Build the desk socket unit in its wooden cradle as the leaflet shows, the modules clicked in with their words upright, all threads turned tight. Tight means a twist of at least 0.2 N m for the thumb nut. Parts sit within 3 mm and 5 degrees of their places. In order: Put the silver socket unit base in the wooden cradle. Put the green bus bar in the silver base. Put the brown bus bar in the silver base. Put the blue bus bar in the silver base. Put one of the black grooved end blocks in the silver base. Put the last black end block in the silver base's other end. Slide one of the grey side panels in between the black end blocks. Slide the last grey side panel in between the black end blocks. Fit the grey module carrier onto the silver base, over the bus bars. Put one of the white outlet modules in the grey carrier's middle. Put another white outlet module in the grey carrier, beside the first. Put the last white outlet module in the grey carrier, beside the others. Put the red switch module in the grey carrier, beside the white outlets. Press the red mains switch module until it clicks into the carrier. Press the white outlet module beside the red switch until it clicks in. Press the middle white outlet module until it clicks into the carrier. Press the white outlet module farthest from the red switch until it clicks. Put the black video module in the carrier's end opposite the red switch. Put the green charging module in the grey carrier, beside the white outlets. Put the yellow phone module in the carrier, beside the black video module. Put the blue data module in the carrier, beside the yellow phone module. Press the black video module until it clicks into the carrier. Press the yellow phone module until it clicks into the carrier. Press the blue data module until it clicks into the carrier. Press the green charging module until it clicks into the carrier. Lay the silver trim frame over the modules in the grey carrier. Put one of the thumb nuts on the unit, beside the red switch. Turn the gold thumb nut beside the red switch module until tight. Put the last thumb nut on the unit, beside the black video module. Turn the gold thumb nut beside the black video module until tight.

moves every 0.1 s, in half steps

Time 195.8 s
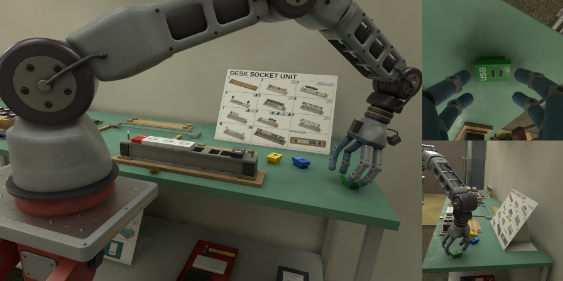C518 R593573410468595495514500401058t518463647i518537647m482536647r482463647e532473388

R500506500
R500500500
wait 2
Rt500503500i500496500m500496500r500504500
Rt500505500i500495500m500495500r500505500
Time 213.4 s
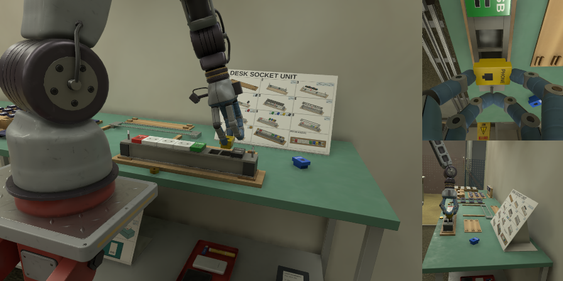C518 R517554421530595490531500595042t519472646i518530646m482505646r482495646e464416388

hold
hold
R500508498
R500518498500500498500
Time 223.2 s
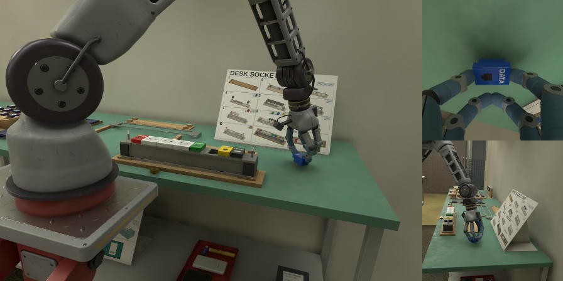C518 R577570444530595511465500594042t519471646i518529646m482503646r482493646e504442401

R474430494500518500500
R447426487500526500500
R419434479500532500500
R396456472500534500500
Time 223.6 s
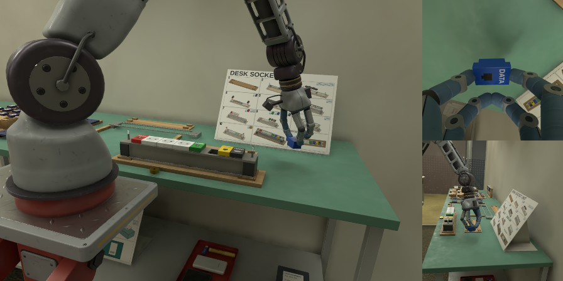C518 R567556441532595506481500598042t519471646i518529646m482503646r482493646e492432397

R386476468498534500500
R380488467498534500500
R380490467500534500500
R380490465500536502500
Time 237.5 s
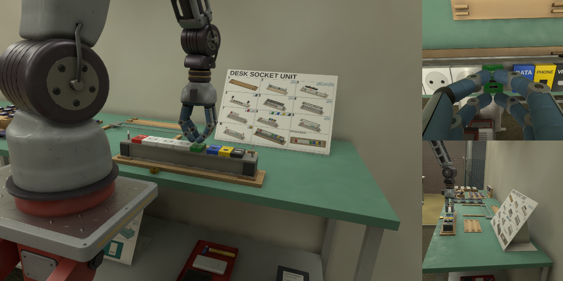C518 R494557428500600500595500470002t518491646i518509646m482509646r482491646e462416388

hold
hold
R495492512500498500500t500496500i500504500m500504500r500496500
R488484527500496500500t500493500i500507500m500507500r500493500
R475488552500484500500t500490500i500510500m500510500r500490500
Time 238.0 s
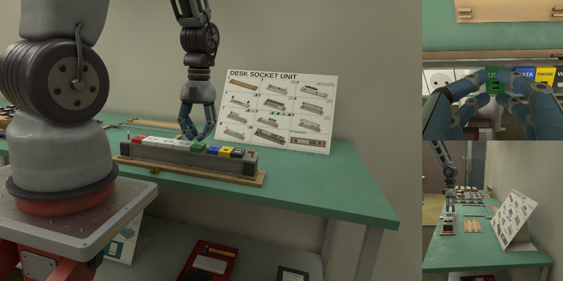C518 R493555431500600500596500471011t518487647i518513647m482513647r482487646e461415388

R464500572500472500500t500489500i500511500m500512500r500489500
R451512597500456500500t500489500i500512500m500512500r500488500
R444516611500446502500t500489500i500512500m500512500r500488500
R439520620500438502500t500489500i500512500m500512500r500488500
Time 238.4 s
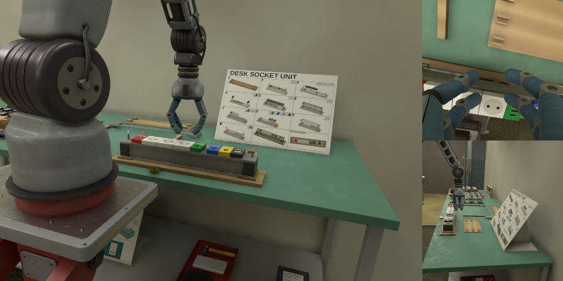C518 R484557448500600499600500498037t518473647i518526647m482526647r482474647e459419398

R437522620502436502500t500489500i500512500m500512500r500488500
R437522622502436500500t500489500i500511500m500511500r500488500
R439522622502436500500i500508500m500508500r500492500
R439520622502436500500
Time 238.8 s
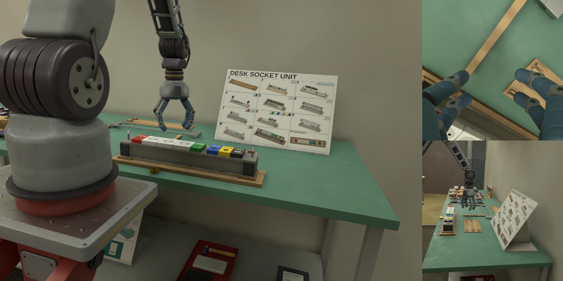C518 R471561473500600499591500542063t518460647i518539647m482539647r482461647e454426415

R439520622500436502500
R439522622500436502500
R441522622502436502500
R441520618502438500500
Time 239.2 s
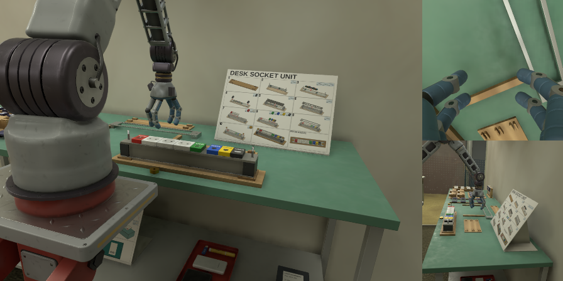C518 R459565497500600499563501577066t518459647i518541647m482541647r482460647e449438430

R443520615502442500500
R448520601500452500500
R457520585500464502500
R469520560502480502500
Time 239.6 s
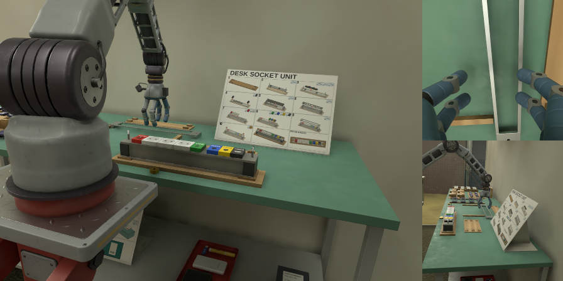C518 R449569516500600499536501593066t518459647i518541647m482541647r482460647e443451443

R480520541502492500500
R489510521
hold
hold
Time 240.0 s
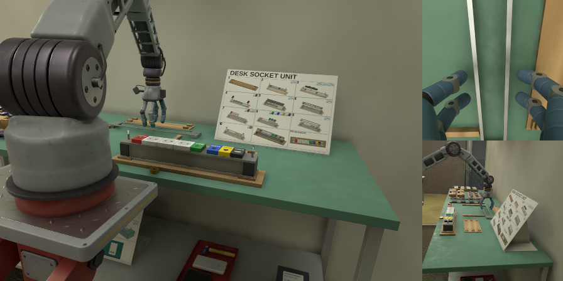C518 R445571524500600499530501596066t518459647i518541647m482541647r482460647e442456446

hold
hold
R502514500
R502528498
R500534498
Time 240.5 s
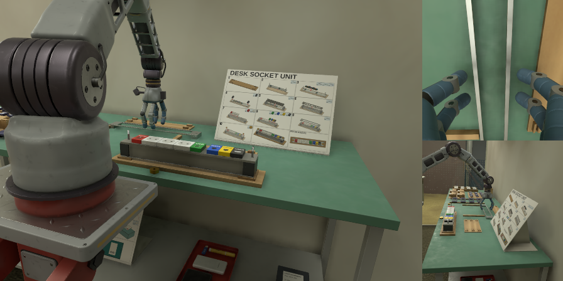C518 R446574524500600499530501595066t518459647i518541647m482541647r482460647e442457447

R500526498
R500514500
hold
R500500502
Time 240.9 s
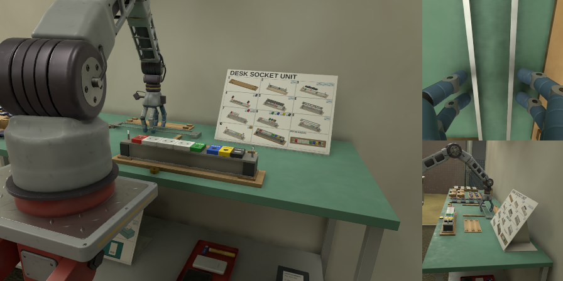C518 R446578523500600499530501595066t518459647i518541647m482541647r482460647e442459448

hold
hold
Rt500504500i500497500m500497500r500504500
Rt500505500i500495500m500495500r500505500
Rt500505500r500505500
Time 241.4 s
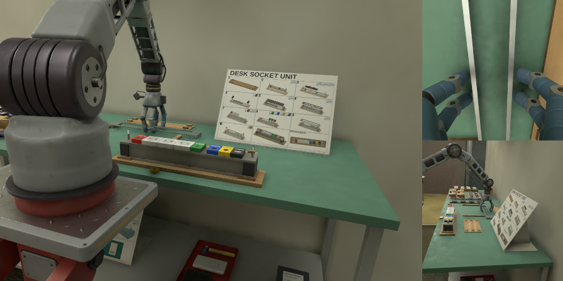C518 R446578523500600499530500595059t518463647i518538647m482538647r482463647e442459448

Rt500505500i500495500m500495500r500505500
Rt500505500i500495500m500495500r500505500
Rt500505500i500495500m500495500r500505500
Rt500503499i500496499
Rt500509498i500487497m500487497r500513497
Rt500515496i500478494m500478494r500521494
Rt500517496i500475493m500475493r500525493
Ri500476494r500524494
hold
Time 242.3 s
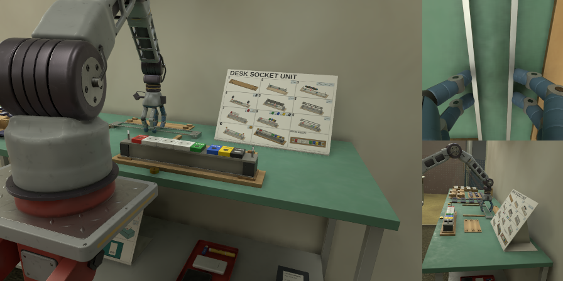C518 R446578523500600499530500595050t518467646i518533646m482533646r482467646e442459448

R500490500
R500474500
R500452498
R504430492
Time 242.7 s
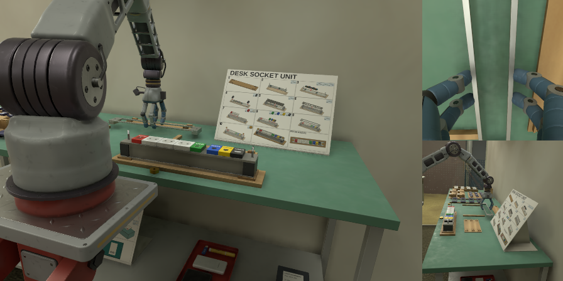C518 R446571523500600500530500595050t518467646i518533646m482533646r482467646e442456447

R510416473
R523410449
R535426420502500500500
R546454397
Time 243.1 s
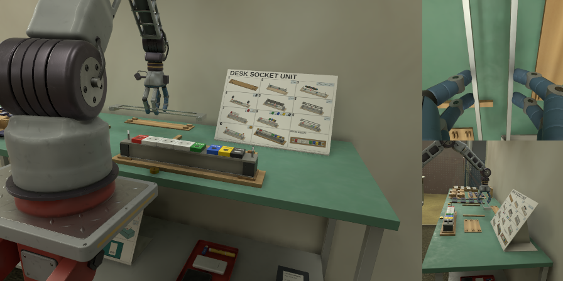C518 R451556511500600501530499595050t518467646i518533646m482533646r482467646e444442435

R549478383
R551490379
R551492379500500500500
R553492379
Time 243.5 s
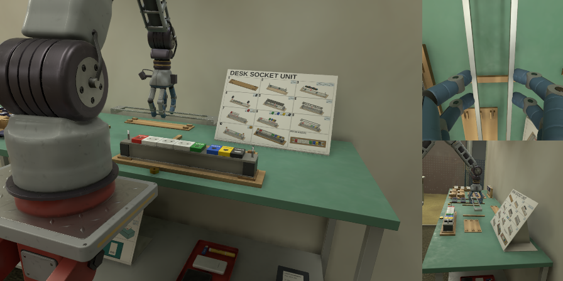C518 R461554487500600502530498595050t518467646i518533646m482533646r482467646e448429419

R553492379
R551492379500500498500
R551494381
R551492379
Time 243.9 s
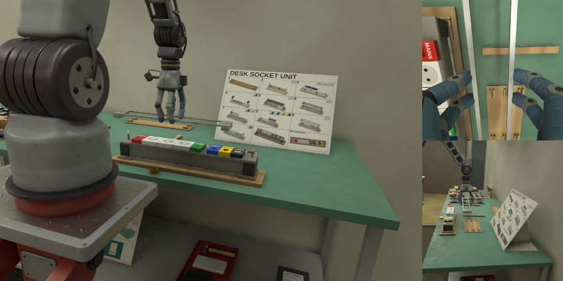C518 R472552462501600502530497595050t518467646i518533646m482533646r482467646e452420403

R553494381500500500500
R551492383
R546494393
R539496408500502498500
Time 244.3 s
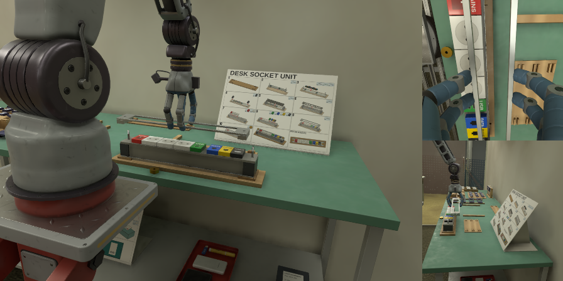C518 R482551440500600503530497595050t518467646i518533646m482533646r482467646e454414389

R532502428
R523508451
R514508471
R505504488
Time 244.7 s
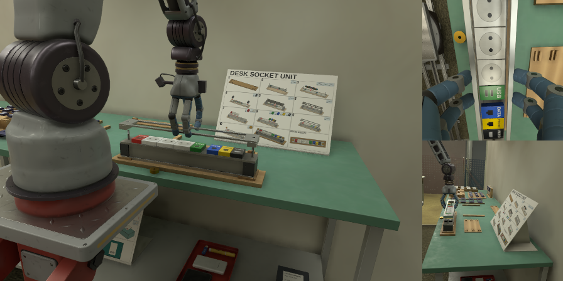C518 R486552431501600503530497595050t518467646i518533646m482533646r482467646e455413383

hold
hold
hold
R500502500
R500506500
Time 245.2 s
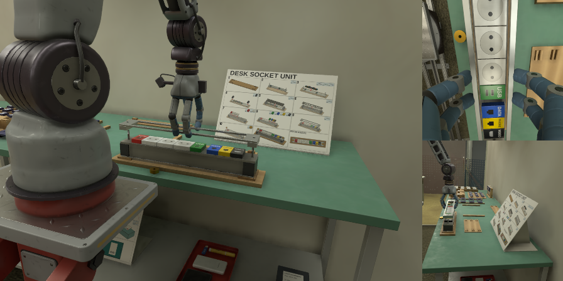C518 R486553430501600503531497595050t518467646i518533646m482533646r482467646e455413383

R500510500
R500510500
R500512500
R500512498
